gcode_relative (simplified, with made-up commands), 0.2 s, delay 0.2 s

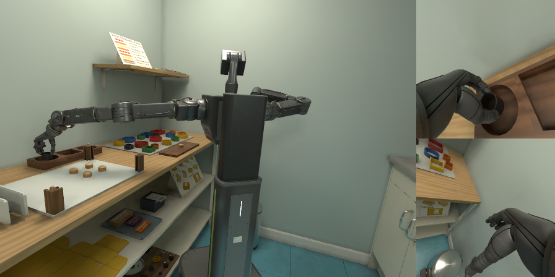R 405 -286 226, 0 0 -100, 100 0 0, 81, tips 13 -10 103, 18 89 104, 3 90 105, -11 90 102, -24 88 86. L 205 871 64, 0 2 -100, -33 -94 -2, 34, tips 13 -15 105, 20 -60 106, 5 -62 105, -8 -36 47, -18 -35 43. Base. Camera -1004 483 406, 92 -33 -22, -32 -95 6

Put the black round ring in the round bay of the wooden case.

T2 G91 G1 X-0.2 Y-0.2 Z-6.5 A0.0 B0.0 C0.0 S18.8
